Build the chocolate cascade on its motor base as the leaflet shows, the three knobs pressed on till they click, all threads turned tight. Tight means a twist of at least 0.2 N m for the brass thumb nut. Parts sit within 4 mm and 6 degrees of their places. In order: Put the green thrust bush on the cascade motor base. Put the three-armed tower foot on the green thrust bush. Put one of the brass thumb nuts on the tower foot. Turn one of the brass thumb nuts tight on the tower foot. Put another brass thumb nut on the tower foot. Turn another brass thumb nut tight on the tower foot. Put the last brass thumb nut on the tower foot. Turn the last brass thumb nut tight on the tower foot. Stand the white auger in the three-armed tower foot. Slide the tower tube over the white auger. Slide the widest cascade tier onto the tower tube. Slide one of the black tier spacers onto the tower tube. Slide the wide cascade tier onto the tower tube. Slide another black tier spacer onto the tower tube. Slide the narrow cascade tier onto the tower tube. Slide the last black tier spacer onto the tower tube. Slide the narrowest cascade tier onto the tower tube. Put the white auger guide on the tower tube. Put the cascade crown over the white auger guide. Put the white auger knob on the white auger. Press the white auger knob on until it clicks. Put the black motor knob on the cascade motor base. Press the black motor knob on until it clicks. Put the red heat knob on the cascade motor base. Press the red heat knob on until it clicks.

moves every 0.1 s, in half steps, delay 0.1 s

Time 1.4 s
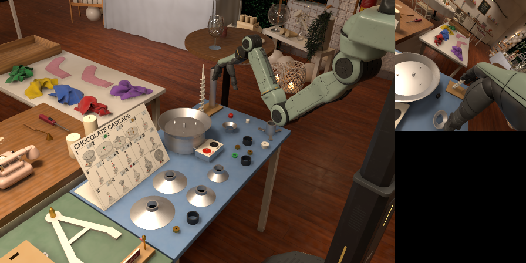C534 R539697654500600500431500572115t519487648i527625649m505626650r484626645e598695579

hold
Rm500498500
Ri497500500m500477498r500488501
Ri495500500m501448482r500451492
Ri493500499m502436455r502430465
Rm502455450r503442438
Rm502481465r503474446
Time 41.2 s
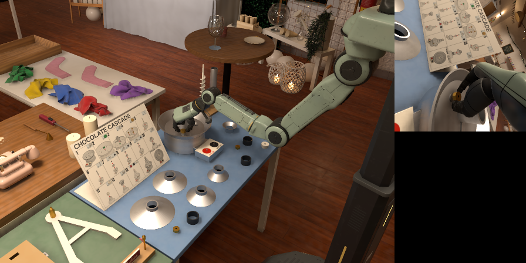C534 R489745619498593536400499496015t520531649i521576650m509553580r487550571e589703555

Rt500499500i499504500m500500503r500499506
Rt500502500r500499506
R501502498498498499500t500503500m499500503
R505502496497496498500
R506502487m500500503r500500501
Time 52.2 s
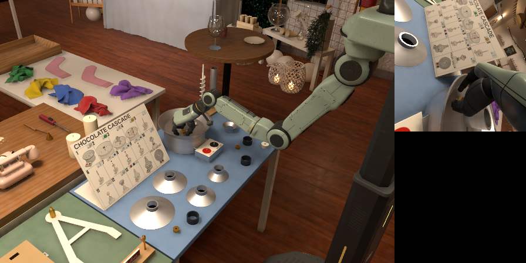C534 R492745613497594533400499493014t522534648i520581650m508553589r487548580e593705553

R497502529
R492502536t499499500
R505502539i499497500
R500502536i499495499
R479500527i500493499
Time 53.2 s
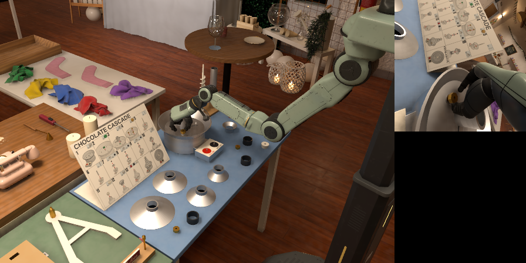C534 R485746621498594533400500493020t516527649i520580650m508553589r487548580e586700559

R494498459t505506500
R502500462t505507500
R522500474t505509499
R538500497t502506499
R542500517t499500500
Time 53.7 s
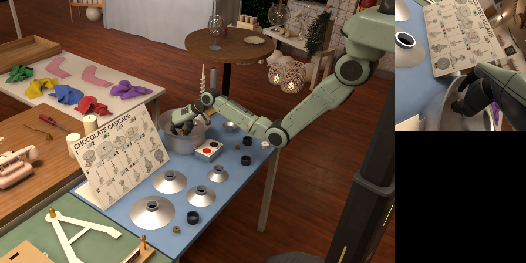C534 R489746612497594533400499493015t521533649i520581650m508553589r487548580e592705553

R522500527t498498500
R496502531
R492502536i499499500
R506502541
R501502537i499495499
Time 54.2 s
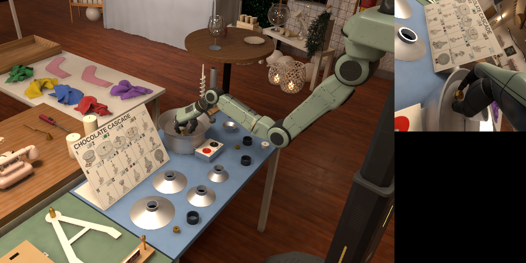C534 R492745618497595532400499492018t520532648i520585650m508553589r487548580e591704556

R479500527i500493499
R462498503i500494499
R458498483i500499500
R478500473i500501500
R503498471
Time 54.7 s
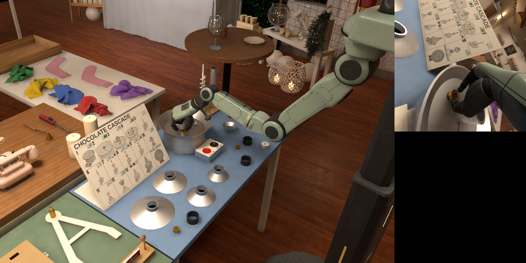C534 R485746622498595533400500493019t518528649i520580650m508553589r487548580e586700559

R506498466
R494498459t506505500
R500500464t506507499
R521500476t505509499
R538500497t501505499
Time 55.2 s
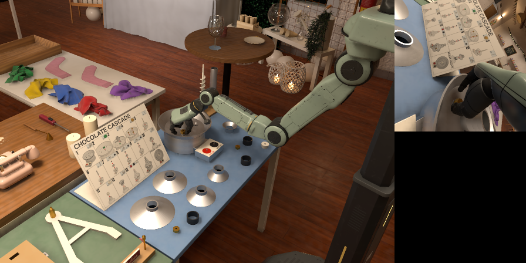C534 R487745613497594533400499493017t521531649i520581650m508553589r487548580e590704553

R542500517t499500500
R524500526t498498500
R497500529
R494502537i499499500
R505502542
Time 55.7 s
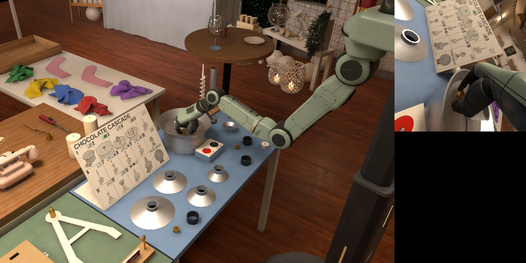C534 R492745616497595532400499492017t520532648i521583650m508553589r487548580e592704554

R500502539i499496500
R481500531i500492499
R475498512i500495499
Ri500499500
Ri500501500
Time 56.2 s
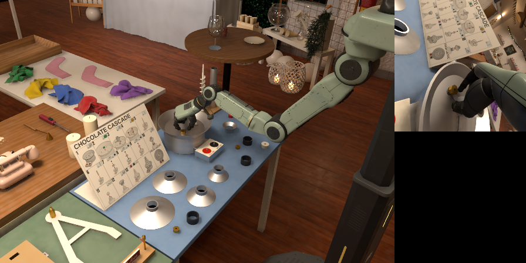C534 R489746624497595532400500493016t520531648i520580650m508553589r487548580e588700560

hold
hold
hold
R482500490502500501500
R467500480503500499500
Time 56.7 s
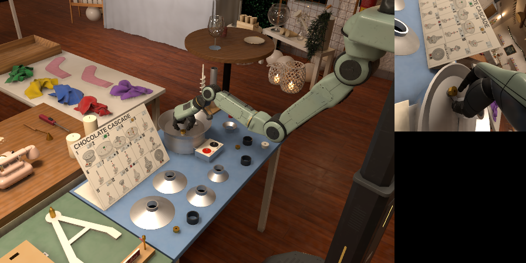C534 R489746624497595532400499493016t520531648i520581650m508553589r487548580e588700560

R484500474
R506498470
R503500463
R495498461t506506500
R505500467t506508500
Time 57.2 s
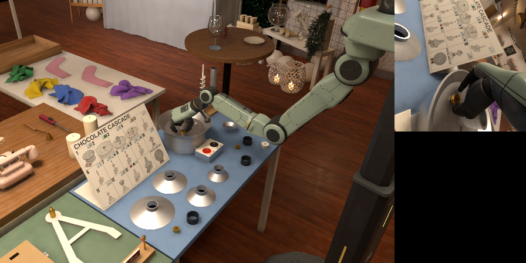C534 R486746617497594534400500493024t515524649i520581650m508553589r487548580e588702555

R525500478t506511499
R540502498t502505499
R539500517t499499500
R515500527500500500500
R494500530t498497500
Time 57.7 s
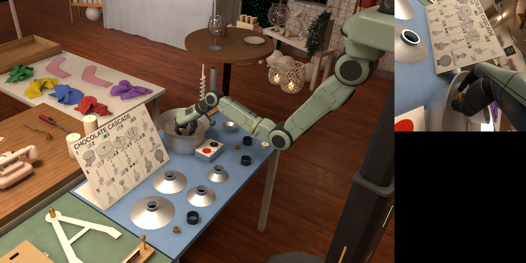C534 R493746615497594533400499493015t521533648i521582650m508553589r487548580e593705553

R496500538
R505500547i498500500
R496502545
R476502527i499493499
R460498499i500497500
